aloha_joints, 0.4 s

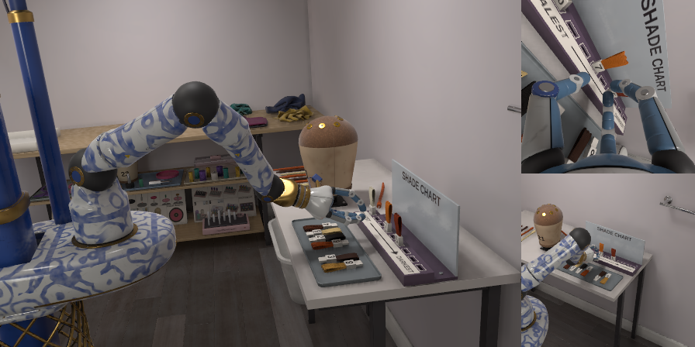R joints 39 59 41 112 8 -50 15, 707 -73 92, 92 -11 -38, 12 -84 53, 25, tips 0 -38 147, 10 6 146, -10 6 147. Torso joints 466. Camera 229 -1185 578, 19 94 -29, 97 -22 -8
[0.688, 1.025, 0.715, 1.954, 0.140, -0.878, 0.269, 0.18, 0.000, -0.038, 0.147, 0.010, 0.006, 0.146, -0.010, 0.006, 0.147, 0.466]

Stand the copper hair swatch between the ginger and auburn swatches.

[0.322, 0.707, 0.303, 1.943, 0.503, -0.365, -0.385, 0.18, 0.000, -0.038, 0.147, 0.010, 0.006, 0.147, -0.010, 0.006, 0.147, 0.466]
